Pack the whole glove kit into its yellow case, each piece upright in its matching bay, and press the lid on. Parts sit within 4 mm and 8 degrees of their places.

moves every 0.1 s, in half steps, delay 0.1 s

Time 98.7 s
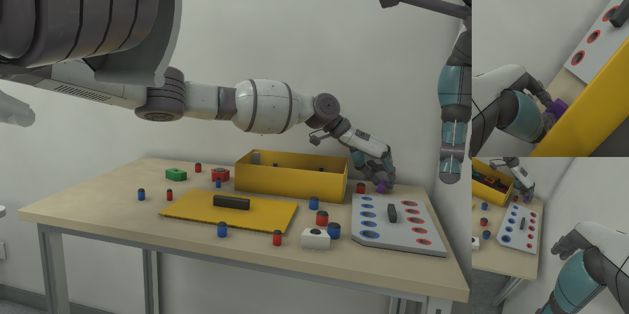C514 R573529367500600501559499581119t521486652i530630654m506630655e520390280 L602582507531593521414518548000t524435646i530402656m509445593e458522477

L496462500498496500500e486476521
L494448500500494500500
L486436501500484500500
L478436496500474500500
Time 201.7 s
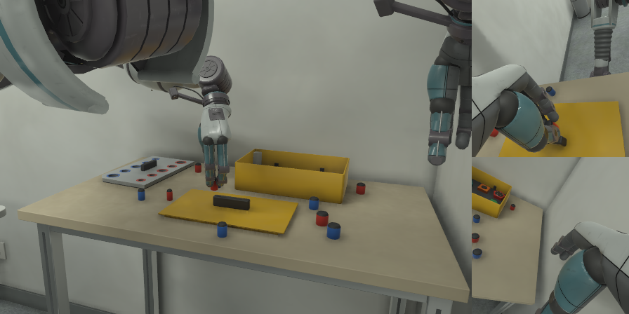C514 R580529386500600501559499581119t521486652i530630654m506630655e526390300 L488567464501600500478500598007t522457653i530431654m506429655e387489530

L429502589500504502500e408500491
L429504589502506502500e421500488
L429506587e421498486
L431506589500504502500e425496484
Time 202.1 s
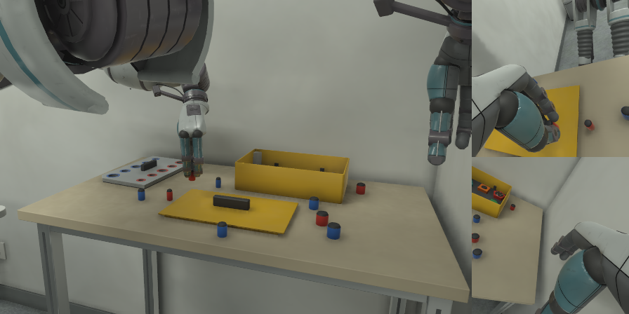C514 R580529386500600501559499581119t521486652i530630654m506630655e526390300 L475567481501600500481500598007t522457653i530431654m506429655e368489529

L431506589500504502500e433500483
L429508589502504502500e437502481
L429508589502504502500e443500482
L431508589502504502500e449500482
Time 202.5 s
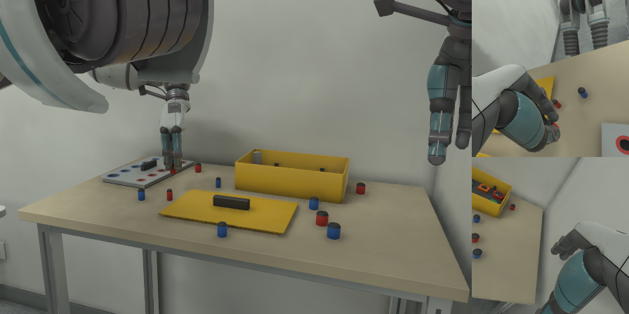C514 R580529386500600501559499581119t521486652i530630654m506630655e526390300 L458569501501600500484500599007t522457653i530431654m506429655e352489525

L433510585500506502500e459500485
L440508576e469496488
L449508562502504502500
L464506547
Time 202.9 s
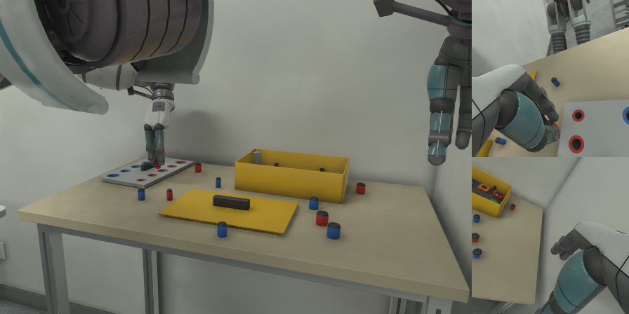C514 R580529386500600501559499581119t521486652i530630654m506630655e526390300 L445570518501600499487501599007t522457653i530431654m506429655e342489521

L476504532
L489502517
Lt501493498i499504499
hold
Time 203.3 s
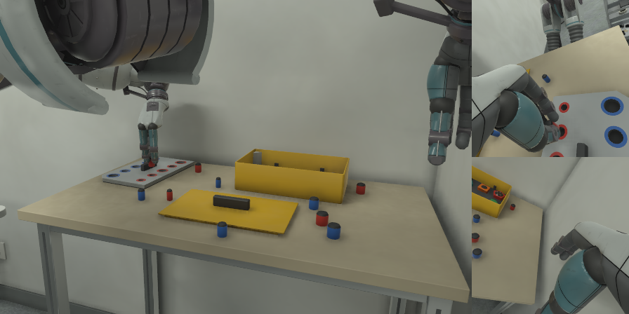C514 R580529386500600501559499581119t521486652i530630654m506630655e526390300 L440571523500600500488500599007t522457653i530430654m506429655e339490520

hold
L498508498498500498500
L498516496496500494500
L498522496
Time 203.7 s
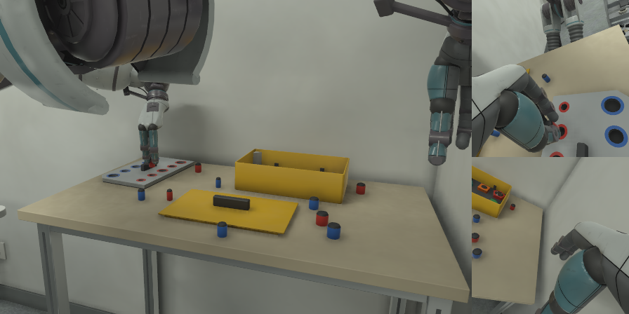C514 R580529386500600501559499581119t521486652i530630654m506630655e526390300 L440572523501600500488501599008t522458653i530430655m506429655e339490520

L498524498498500496500
L500524498
L500522500
L500518500
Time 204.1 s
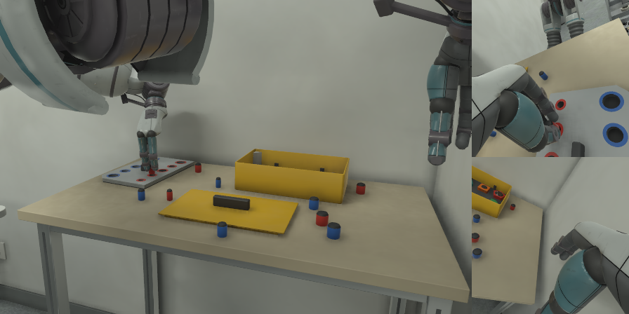C514 R580529386500600501559499581119t521486652i530630654m506630655e526390300 L440577522504600498488502599008t522458653i530430655m506429655e339492519

L500516500
L500510500
L500504500
hold
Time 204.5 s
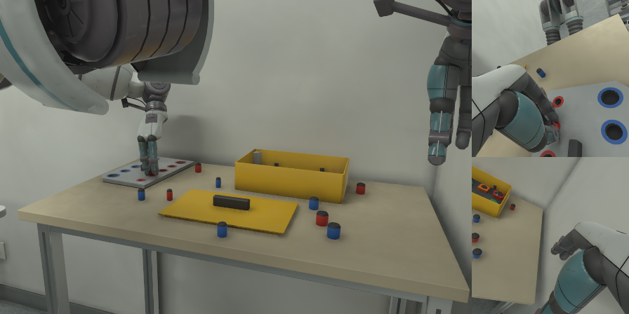C514 R580529386500600501559499581119t521486652i530630654m506630655e526390300 L440580523504600498488502599008t522458653i530430655m506429655e339493520

hold
Lt500496499i500502499m500502499
Lt500501500i500501500m500501500
Li500499500m500499500
Li500499500
Lt500501500i500498500m500499500
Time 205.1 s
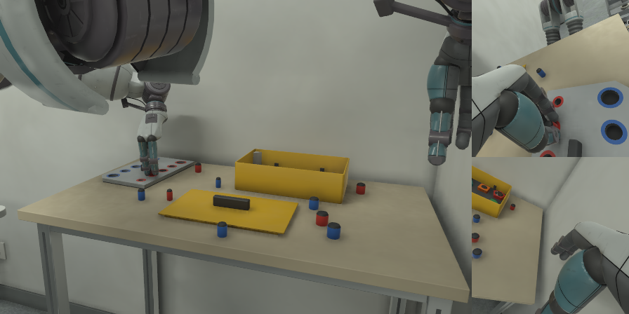C514 R580529386500600501559499581119t521486652i530630654m506630655e526390300 L440580523504600498488502599010t522459653i530430655m506429655e339493520

Lm500498500
Lt500505500i500494500m500494500
Lt500507500i500490500m500490499
Li500492500m500493499
